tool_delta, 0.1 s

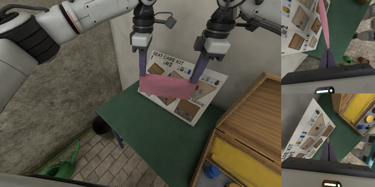R 220 263 332, 0 100 0, -22 0 -98, 3. L 10 263 383, 0 100 0, -22 0 -98, 3. Base. Head 8 46. Camera 536, 0 72 69, 100 0 0

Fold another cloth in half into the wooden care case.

R501500500500500500502 L501500500500500500502 B500500458 E500500
